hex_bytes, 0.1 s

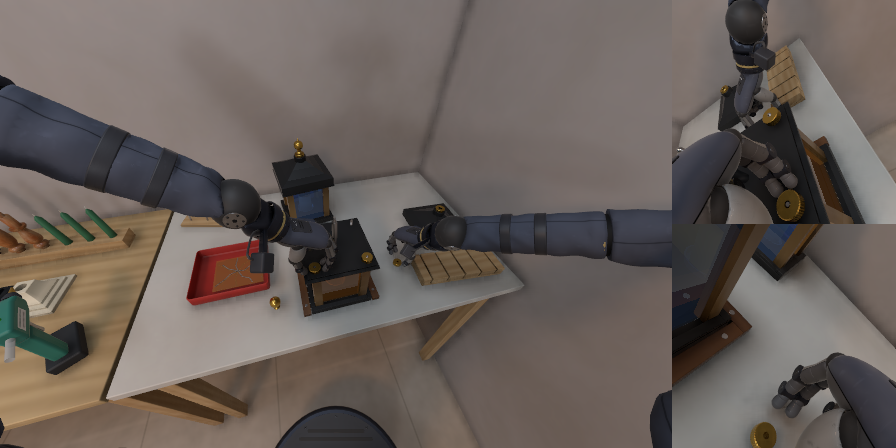R 190 550 416, 0 100 0, -45 0 89, 37, tips 15 21 124, 24 73 126, 6 73 125, -10 40 66, -22 39 60. L -46 411 283, 0 100 0, -93 0 -36, 31, tips 15 -24 124, 24 -69 126, 6 -70 125, -10 -40 66, -22 -39 59. Base. Head 0 45. Camera 590, 0 71 71, 100 0 0

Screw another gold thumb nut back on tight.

8008008008008008009D28008008008008008008008008008008008008008008008038047FC802804786AD7800800800800800800800800800800800800800800800800800800800800
